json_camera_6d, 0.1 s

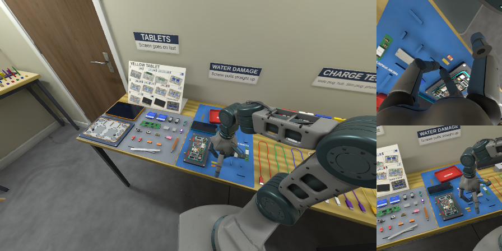R 152 145 659, 0 70 72, -96 -21 20, 6, tips 0 -11 157, 98 0 155, 0 14 158, -98 0 156. Base. Camera 633, 0 -70 -72
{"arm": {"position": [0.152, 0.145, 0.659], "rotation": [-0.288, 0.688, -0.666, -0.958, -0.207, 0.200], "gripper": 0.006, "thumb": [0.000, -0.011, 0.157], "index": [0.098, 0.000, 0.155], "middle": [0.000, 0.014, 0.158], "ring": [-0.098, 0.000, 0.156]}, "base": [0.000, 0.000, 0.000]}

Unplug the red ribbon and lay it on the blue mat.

{"arm": {"position": [0.170, 0.170, 0.664], "rotation": [-0.288, 0.685, -0.669, -0.958, -0.204, 0.204], "gripper": 0.000, "thumb": [0.000, 0.009, 0.145], "index": [0.099, 0.000, 0.155], "middle": [0.000, -0.016, 0.137], "ring": [-0.097, 0.000, 0.156]}, "base": [0.000, 0.000, 0.000]}
